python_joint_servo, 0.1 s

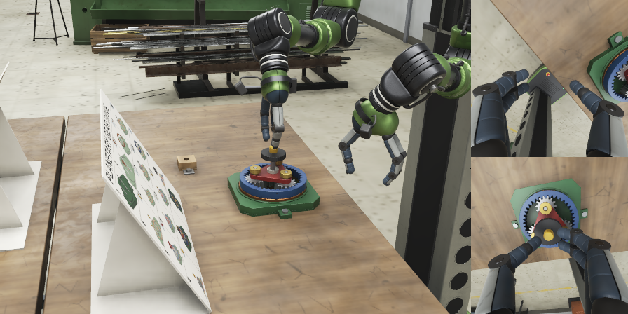R joints -36 23 82 26 -75 138, 516 157 140, 0 0 -100, -21 -98 0, 25, tips 0 -21 145, 12 21 147, -12 21 147. L joints 33 -11 119 41 -100 106, 378 331 112, 0 0 -100, 62 -78 0, 64, tips 0 41 145, 12 -40 147, -12 -39 147. Torso joints 761. Base. Camera 1010 1247 622, -32 -86 -41, -94 35 0
right.servo_j([-0.634, 0.396, 1.440, 0.456, -1.302, 2.415])
right.gripper.move(0.025)
right.move_thumb(0.000, -0.021, 0.145)
right.move_index(0.012, 0.021, 0.147)
right.move_middle(-0.012, 0.021, 0.147)
left.servo_j([0.580, -0.198, 2.079, 0.712, -1.749, 1.843])
left.gripper.move(0.064)
left.move_thumb(0.000, 0.041, 0.145)
left.move_index(0.012, -0.040, 0.147)
left.move_middle(-0.012, -0.039, 0.147)
torso.move(0.761)
base.move(0.000, 0.000, 0.000)

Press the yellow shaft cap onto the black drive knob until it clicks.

right.servo_j([-0.580, 0.300, 1.620, 0.452, -1.383, 2.445])
left.servo_j([0.579, -0.199, 2.082, 0.711, -1.749, 1.844])
left.move_thumb(0.000, 0.042, 0.145)
left.move_index(0.012, -0.041, 0.147)
left.move_middle(-0.012, -0.040, 0.147)
